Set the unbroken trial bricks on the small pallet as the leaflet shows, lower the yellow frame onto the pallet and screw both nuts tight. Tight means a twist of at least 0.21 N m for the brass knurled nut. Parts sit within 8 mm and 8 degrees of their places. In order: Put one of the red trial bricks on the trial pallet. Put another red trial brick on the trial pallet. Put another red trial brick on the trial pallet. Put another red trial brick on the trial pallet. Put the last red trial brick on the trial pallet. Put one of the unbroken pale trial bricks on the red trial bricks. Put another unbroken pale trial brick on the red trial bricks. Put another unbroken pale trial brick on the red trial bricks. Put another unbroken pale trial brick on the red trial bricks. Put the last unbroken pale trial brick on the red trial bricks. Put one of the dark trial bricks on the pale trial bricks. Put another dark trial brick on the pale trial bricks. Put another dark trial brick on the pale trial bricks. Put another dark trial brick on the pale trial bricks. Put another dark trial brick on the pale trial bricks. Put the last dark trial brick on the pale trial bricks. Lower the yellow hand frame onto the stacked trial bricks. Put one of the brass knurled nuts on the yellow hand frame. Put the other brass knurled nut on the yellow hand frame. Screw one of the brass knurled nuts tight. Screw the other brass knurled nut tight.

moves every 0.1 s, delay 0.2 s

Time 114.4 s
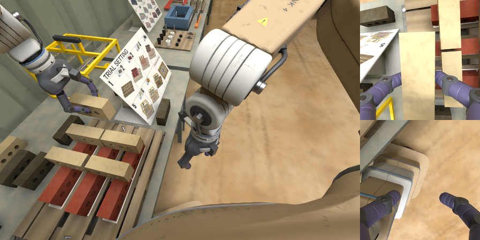C552 R513603295500600501583499555052t500465646i500534646e551508321 L432586335523597510472516405033t500525645i500475646e400511272

L527493515502509500500
L513494507502505500500
L503497500
hold
hold
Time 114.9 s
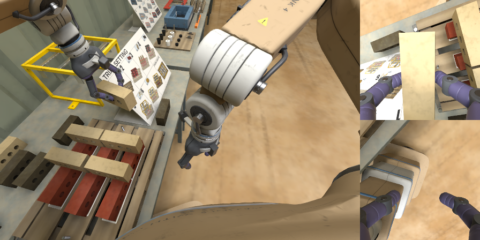C552 R513603295500600501583500555052t500465646i500534646e550508321 L447584344525597506455517412033t500525645i500475646e426513281

hold
hold
hold
L498498495
L497498494
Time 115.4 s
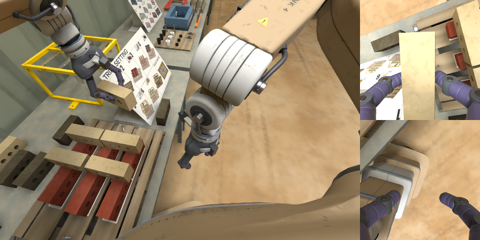C552 R513603295500600501583500555052t500465646i500534646e551508321 L447584344525597507455518412033t500525645i500475646e427513281

L498498495
hold
hold
B499501501
B491506508
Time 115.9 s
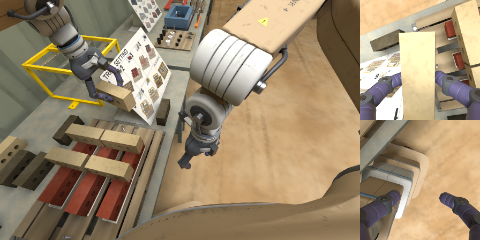C552 R513603295500600501583499555052t500465646i500534646e551508321 L446584344525597507456518412033t500525645i500475646e425513281

B477514520
B465522531
L497495489501500500500 B459526537
B459526537
L501500496 B467521529
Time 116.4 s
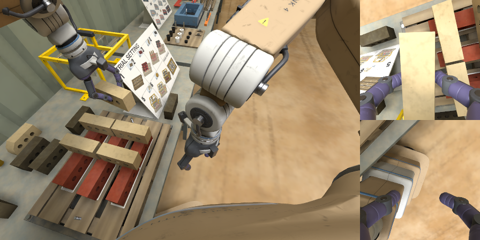C553 R512603293500600501583500555052t500465646i500534646e551507321 L446584343525597507455518412033t500525645i500475646e425512283

B480512517
B488508510
B486512514
B477521523
B467528532
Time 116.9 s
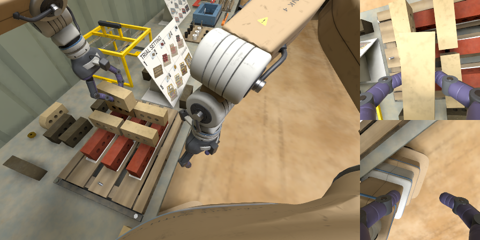C552 R513604296500600500583500555052t500465646i500534646e552508322 L447585344525597507455517412033t500525645i500475646e426514282

B464530535
B466528533
B474522526
B487512513
hold
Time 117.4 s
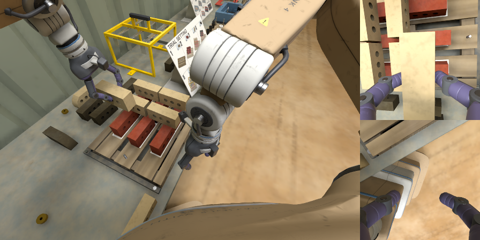C552 R513603295501600501583499556052t500465646i500534646e553508324 L447584344525597507455518412033t500525645i500475646e427513285

hold
hold
hold
L499496494
hold
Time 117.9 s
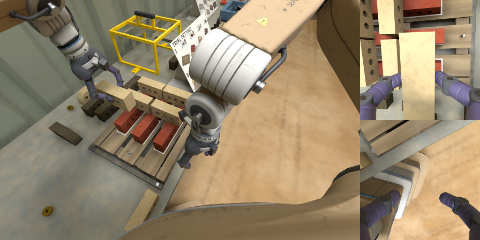C553 R513604295500600501583500555052t500465646i500534646e550508321 L446584343525597507455517412033t500525645i500475646e425513280

hold
R494502495498505499500 L501505498
R485506489497511498500 L501512497
R473511482494519497500 L500516496
R464515476492525497500 L499516496
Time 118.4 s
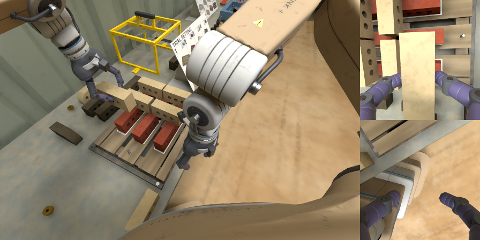C552 R511604294501600499586500552052t500465646i500534646e549508321 L446586344525597507455517412033t500525645i500475646e425513281

R459518472490529497500 L499509497
R456520470489532498500
R455521470488534500500
R457520471488533502500
R460519472489531503500
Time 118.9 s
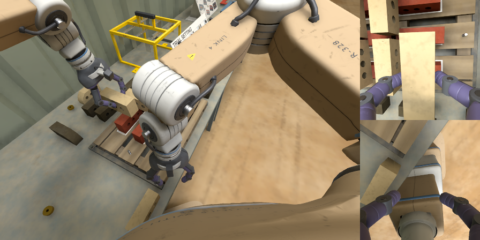C552 R492613281502598481600499506052t500465646i500534646e534520319 L447592344525597507455518412033t500525645i500475646e424517282

R463518474490529504500
R470514479492523504500
R480509486495516503500
R490503493498508502500
hold
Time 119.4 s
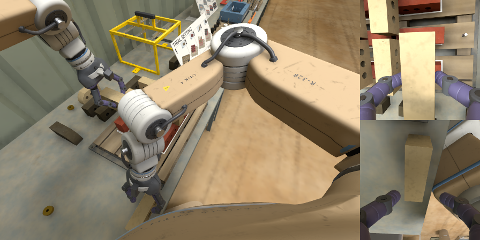C552 R473622268486593467591499459052t500465646i500534646e527538316 L447592344525597507455518412033t500525645i500475646e424517282

R500499499500501501500
R501499499
hold
R502500499 L501499497
R502508497501499501500 L501505497
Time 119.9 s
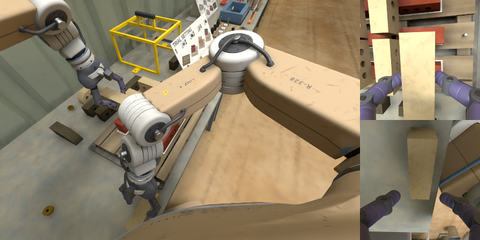C552 R471623267483593466589499454052t500465646i500534646e526541316 L447592344525597507455518412033t500525645i500475646e424517282

R502517496 L501514496
R501527497 L501525496
R501533499 L501532497500499500500
R501529499 L500532497
R502519499t500507500i500495501 L500526497
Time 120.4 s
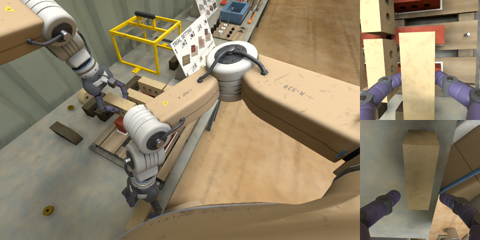C552 R471632266483593467589500455052t500465646i500534646e526545315 L447600343525597507455518412033t500525645i500475646e423521283

R501509499t500513500i500488501 L501517497
R501503499i500488500 L501511497t500476490i500534485
Rt500502499i500496499 L501505498t500491498i500512497
Rt500508497i500489496 L501502497t500501500i500499500
Rt500521491i500472488 Lt500503500i500497500
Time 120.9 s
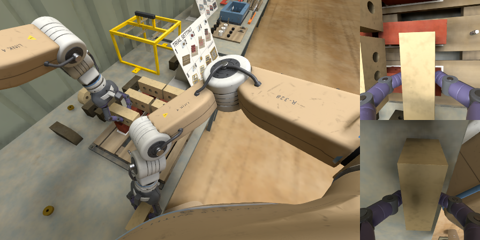C552 R471639266483593467589501455036t500473647i500526647e526551314 L447612343525597507456517412034t500525645i500475646e422529284

Rt500532485i500459478 L501497497t500505500i500496500
L500489497t500508500i500493500
R501497499t500532485i500457477 L499479496
R501488501500501500500e502489504 L493474493500500501500i500496500
R501476504500504500500t500531486 L484476488500500502500t500501501
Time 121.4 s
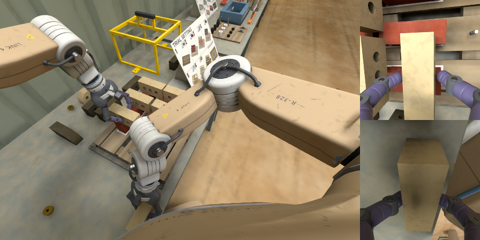C552 R471640266483593467589500455033t500475645i500525646e526552314 L447609343525597507456518412048t500533645i500468646e422529284

R502464515500512500500 L471487480500499504500
R504456527500520500500 L459497473500499505500e455489484
R505458536500526500500 L450504468500499506500
R506464539500529500500 L445506466500499506500
R506470540500530500500 L444507465500498506500
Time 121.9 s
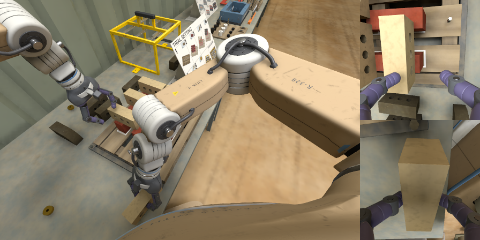C552 R472625274476593471578501438033t500476645i500525646e531543319 L433603335519598508456516412052t500535646i500466646e408521279

R505471541500531500500 L443508464501498507500
R506474539500530500500 L444508465501498507500e464499470
R506474539500530500500 L444507465500499507500e469498470
R506474540500531500500 L444507465500499507500e472499469
R506474540500530500500 L444507465500499507500
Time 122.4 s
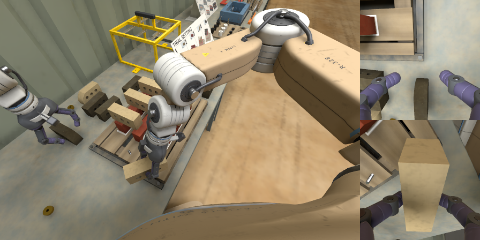C552 R474611295465593487536501407033t500476645i500525646e545535325 L403607318508599511457513411052t500535646i500466646e384520264

R506474540500530500500 L444507466501498507500
R505474539500530500500 L445507466501498507500
R505475538501529500500 L445507466501499507500
R505475536501528500500e500481497 L444507466501499508500
R504480528500522500500e498480496 L445507466501499508500
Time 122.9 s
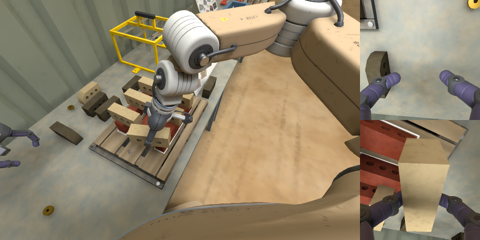C552 R476599317463593506483500401033t500476645i500525646e552526326 L374612301496599512458509410052t500535646i500466646e370521245

R504486519500516500500e497481496 L445507466500499507500e489513469
R503491510501508500500e498488497 L445507467500499507500e490517470
Re497495498 L445507466501498508500
L446507467501498508500
L444506466501499508500
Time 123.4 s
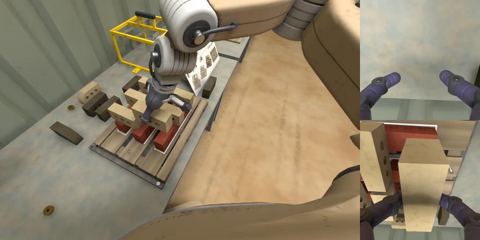C552 R478592329467593517455501411033t500476645i500525646e552518325 L344617284484598513458505409052t500535646i500466646e362527227

L445506467501499508500
L444507466501499508500
L446507467501499507500
L450505470501499507500
L461503476501499506500
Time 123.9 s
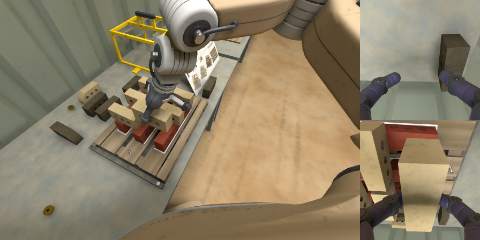C552 R478592329467593517455501411033t500476645i500525646e552517325 L315621267472595514460502408052t500535646i500466646e360532215

L473502484501500505500
L488500492
L497498497
hold
hold
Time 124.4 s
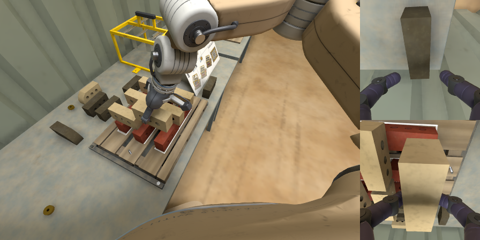C552 R478592329467593517455501411033t500476645i500525646e553518325 L300623258466593515460500408052t500535646i500466646e361535213

hold
hold
L502498500
L504497501
hold
L503497500
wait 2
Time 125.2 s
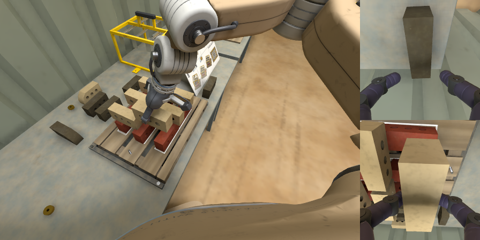C552 R478592329467593517455501411033t500476645i500525646e553518325 L300623259466593515460500408052t500535646i500466646e360535213

R502505499 L503507498500499500500
R502515499 L505516498500498500500
R502527500499501501500 L505527498500498500500
R501533500 L503532499
R502532499 L502529498
R502526498 L502519499t500494500i500506500
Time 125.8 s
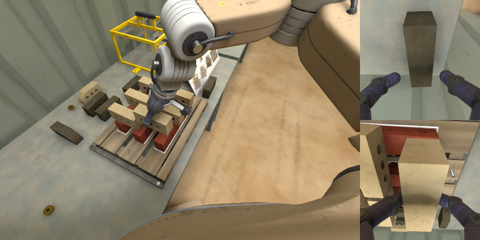C552 R478599329467593517455500411033t500476645i500525646e552522326 L301630259466593514462500407052t500535646i500466646e361538215

R502517499 L502507499t500488500i500512500
R502512499t500524491i500466485 L502501498t500488500
R502506499t500508498i500487497 Lt500497499i500504499
Rt500499500i500501500 Lt500488495i500517494
Rt500497500i500503500 Lt500476490i500533485
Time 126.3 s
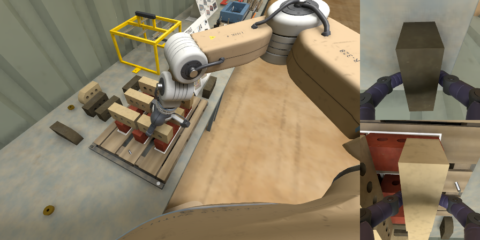C552 R478612329466593517455500411033t500476645i500525646e552531327 L301639258465593514462500407037t500527647i500474647e361542219

R501498499t500496500i500504500 Lt500469486i500542478
R502490499t500492500i500507500 Li500541479
R502480499i500507500 L502496500t500468486i500542478
R505470501499503499500i500504500e497477497 L504487500
R509467502498508497500 L507477501500501500500
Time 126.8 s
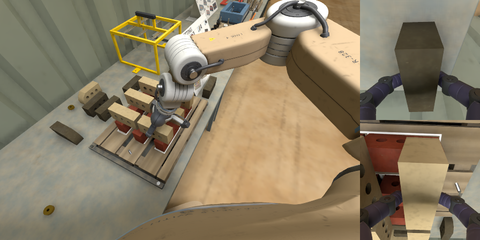C552 R478611329466593517455500411044t500470645i500530646e552531327 L301640259465593514462500407033t500525645i500476645e361542219

R517473504497515495500t500499501 L519467506500504501500
R523484506495522493500e494476494 L533462511500508500500
R530495510493528492500e493473492 L546464517500512500500
R534500513491532491500e493475492 L553471519500513500500i500543477
R535503513490534492500e497483494 L557478521500514500500
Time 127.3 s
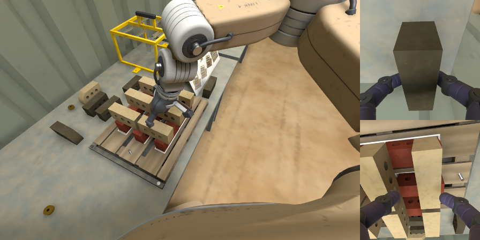C552 R484599331475595518438499421053t500465646i500534646e552519326 L308629261466593516457500410033t500525645i500475646e361537211

R535503514489535493500e501491497 L557480522500514499500
R536503514488535495500e507501502 L558481522500515499500
R537502514488535496500e511502503 L559481522500515499500
R538504513487534498500e516504504 L558482522500515500500
R537504513487533499500e519506504 L558483521500515500500
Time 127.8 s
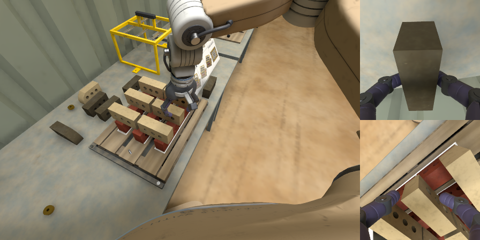C552 R501601338496600508404499471053t500465646i500534646e554512324 L335618272471593523436499423033t500525645i500475646e361534205

R536503513488532501500 L559482522501515499500
R534503512489531502500 L559481522500515499500
R526502508492524502500 L558482521500514499500
R519501506494517502500 L559481522500515499500
R510500502497508501500 L558482521500515499500
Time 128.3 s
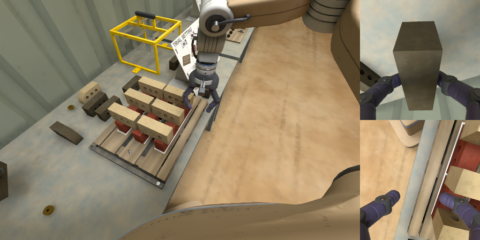C552 R518603344496599487404499528053t500465646i500534646e566515326 L363611283477593530419499441033t500525645i500475646e360530215

L558482521500515500500e514478547
L558482522500515500500e519475549
L557481521500514500500e523476547
L558482521500514499500e525480543
L558482521500515499500e532475541
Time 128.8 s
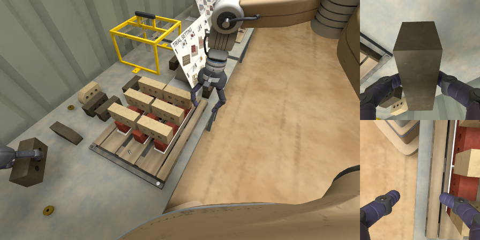C552 R523604346492598483410500543053t500465646i500534646e571517326 L393603295486593535406499465033t500525645i500475646e366521237

L558482521500515499500e535475538
L557481521500515500500e536480535
L558481521500515500500e536486532
L557481521501514499500e537489528
L557481521501514499500e537490525
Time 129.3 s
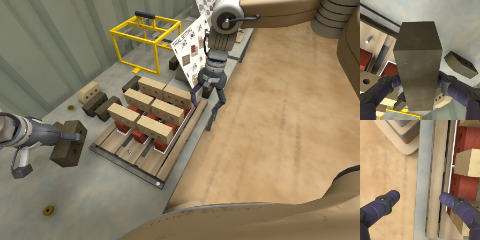C552 R523604346492598483410500543053t500465646i500534646e570517326 L421595306495593537401499489033t500524645i500475646e382510257

L557481521501515499500e539492523
L557481521501515500500e540493521
L556482521501515500500e540494518
L556482521500515499500e542495515
R500499498 L556482520500515499500e543496513
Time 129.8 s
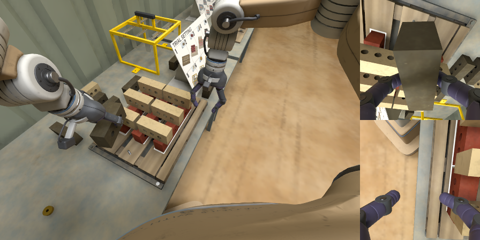C552 R523604346492598483410500543053t500465646i500534646e570517326 L450587317505593537401499515033t500525645i500475646e401504270

L553482519501514500500e543498510
L550482518502513499500e543499508
L540486514501510499500e535503506
L526489510501507499500
L512493504
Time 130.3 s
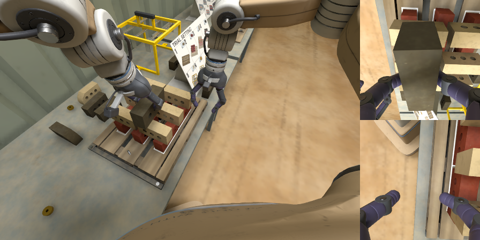C552 R522604345492598483410500543053t500465646i500534646e570517326 L479579328514593534408500539033t500524645i500475646e424502276

L503495501
L499497498501500500500
hold
hold
hold
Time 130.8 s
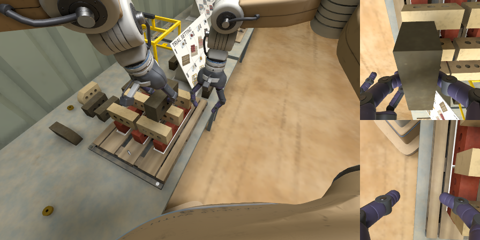C552 R522604345492598483410500543053t500465646i500534646e570517326 L486577331517593533411500545033t500525645i500475646e430502277

L498498498
R499498497 L496498497
hold
hold
hold
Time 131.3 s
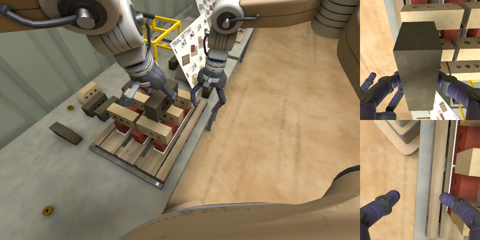C552 R522604345492598483410500543053t500465646i500534646e570517326 L486577331517593534411500545033t500525645i500475646e430503277

L499505498
L499514498
L499526497t500470486i500544476
L499533497
L500532497
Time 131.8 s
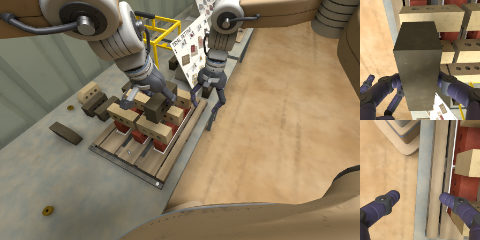C552 R522603345492598483410500543053t500465646i500534646e570517326 L485580331517593534411500545033t500525645i500475646e429504278

L499525497
L500517497
R499498498 L499512498t500477491i500535484
L499505498t500492498i500513497
L499501498t500501500i500499500
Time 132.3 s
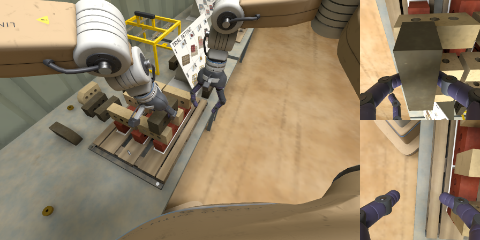C552 R522603345492598483410500543053t500465646i500534646e570517326 L485596331517593533411500545033t500525645i500475646e429514281

Lt500503500i500497500
L499498498t500504500i500495500
L499489498t500508500i500492500
L499478498
L498465498i500496500
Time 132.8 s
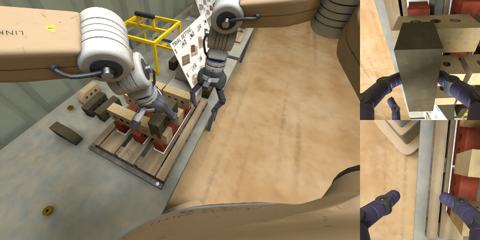C552 R522603345492598483410500543053t500465646i500534646e570517326 L485597331517593534411500545040t500529646i500472646e429515282

L496459499t500501500e500475491
L489467500
L481482501
L468500503
L456513505
